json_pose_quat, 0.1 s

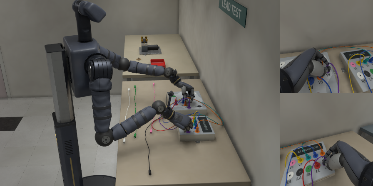R 511 -295 90, 51 37 -78, 59 -81 0, 0, tips 15 37 124, 16 57 125, 6 44 74, -10 40 66, -21 39 60. L 651 -40 91, -15 -61 -78, -97 24 0, 0, tips 15 -38 124, 16 -57 125, 6 -43 74, -10 -40 66, -21 -39 60. Base. Camera -218 -1632 1008, 29 85 -43, 94 -34 -2
{"right": {"position": [0.511, -0.295, 0.090], "rotation": [0.102, -0.896, -0.295, -0.317], "gripper": 0.000, "thumb": [0.015, 0.037, 0.124], "index": [0.016, 0.057, 0.125], "middle": [0.006, 0.044, 0.074], "ring": [-0.010, 0.040, 0.066], "little": [-0.021, 0.039, 0.060]}, "left": {"position": [0.651, -0.040, 0.091], "rotation": [0.261, 0.581, -0.742, 0.207], "gripper": 0.000, "thumb": [0.015, -0.038, 0.124], "index": [0.016, -0.057, 0.125], "middle": [0.006, -0.043, 0.074], "ring": [-0.010, -0.040, 0.066], "little": [-0.021, -0.039, 0.060]}, "base": [0.000, 0.000, 0.000]}

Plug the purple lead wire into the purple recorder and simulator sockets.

{"right": {"position": [0.511, -0.295, 0.088], "thumb": [0.016, 0.045, 0.121], "index": [0.017, 0.050, 0.122], "middle": [0.006, 0.044, 0.073], "ring": [-0.010, 0.040, 0.064], "little": [-0.021, 0.039, 0.058]}, "left": {"position": [0.651, -0.039, 0.088], "thumb": [0.017, -0.054, 0.118], "index": [0.019, -0.041, 0.119], "middle": [0.006, -0.043, 0.071], "ring": [-0.010, -0.040, 0.063], "little": [-0.021, -0.039, 0.057]}}
